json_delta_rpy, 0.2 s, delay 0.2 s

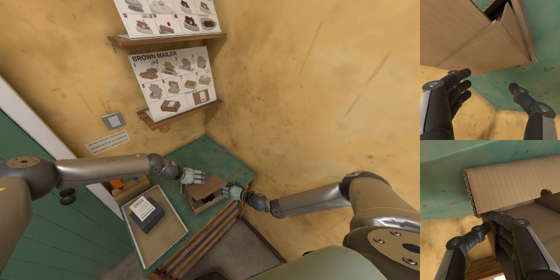R 537 -213 931, 78 46 -43, -40 89 21, 0, tips 0 -7 143, 23 3 144, 0 8 146, -23 6 146. L 575 -67 995, 25 -47 -85, 40 85 -35, 69, tips 0 45 145, 23 -43 146, 0 -43 147, -23 -43 147. Base. Head -16 41. Camera 137 -25 1657, 72 -21 -66, -28 -96 0

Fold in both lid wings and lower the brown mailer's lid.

{"right": {"thumb": {"thumb_x": 0.0, "thumb_y": -8.8, "thumb_z": 3.8}, "index": {"index_x": 0.0, "index_y": 2.8, "index_z": 0.8}, "middle": {"middle_x": 0.0, "middle_y": 12.1, "middle_z": 5.9}, "ring": {"ring_x": 0.0, "ring_y": 9.2, "ring_z": 4.1}}, "left": {"position": {"x": -3.1, "y": -2.1, "z": -9.9}, "grip": 0.56}}
